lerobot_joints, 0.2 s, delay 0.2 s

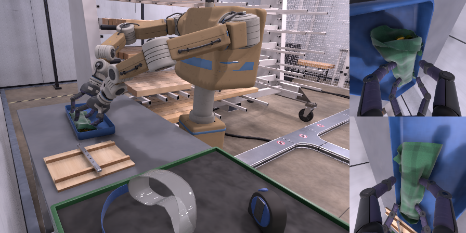R joints 82 17 -109 71 -39 -19 -51, 568 -132 40, 50 18 -84, -83 -15 -53, 50, tips 0 -34 146, 0 33 147. L joints 77 -1 -111 62 -27 -22 -31, 551 -30 38, 55 -37 -75, 83 16 53, 49, tips 0 33 146, 0 -33 146. Torso joints 580. Base. Camera 530 984 459, -33 -86 -37, -94 34 5
{"right_j1.pos": 81.7, "right_j2.pos": 16.6, "right_j3.pos": -109.0, "right_j4.pos": 71.3, "right_j5.pos": -39.5, "right_j6.pos": -19.5, "right_j7.pos": -51.0, "right_grip.pos": 40, "right_thumb_x.pos": 0.0, "right_thumb_y.pos": -33.8, "right_thumb_z.pos": 145.9, "right_index_x.pos": 0.0, "right_index_y.pos": 32.9, "right_index_z.pos": 146.7, "left_j1.pos": 77.0, "left_j2.pos": -0.6, "left_j3.pos": -111.5, "left_j4.pos": 62.2, "left_j5.pos": -27.0, "left_j6.pos": -21.5, "left_j7.pos": -31.0, "left_grip.pos": 39, "left_thumb_x.pos": 0.0, "left_thumb_y.pos": 33.1, "left_thumb_z.pos": 146.4, "left_index_x.pos": 0.0, "left_index_y.pos": -32.9, "left_index_z.pos": 146.2, "t1.pos": 580.1, "forward.pos": 0.0, "left.pos": 0.0, "turn_left.pos": 0.0}

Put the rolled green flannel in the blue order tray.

{"right_j1.pos": 83.6, "right_j2.pos": 18.5, "right_j3.pos": -107.9, "right_j4.pos": 76.1, "right_j5.pos": -42.3, "right_j6.pos": -20.9, "right_j7.pos": -48.7, "right_grip.pos": 40, "right_thumb_x.pos": 0.0, "right_thumb_y.pos": -33.8, "right_thumb_z.pos": 145.9, "right_index_x.pos": 0.0, "right_index_y.pos": 33.1, "right_index_z.pos": 146.7, "left_j1.pos": 78.9, "left_j2.pos": 0.8, "left_j3.pos": -109.9, "left_j4.pos": 67.2, "left_j5.pos": -29.8, "left_j6.pos": -23.8, "left_j7.pos": -28.9, "left_grip.pos": 39, "left_thumb_x.pos": 0.0, "left_thumb_y.pos": 33.6, "left_thumb_z.pos": 146.4, "left_index_x.pos": 0.0, "left_index_y.pos": -31.8, "left_index_z.pos": 146.0, "t1.pos": 580.1, "forward.pos": 0.0, "left.pos": 0.0, "turn_left.pos": 0.0}
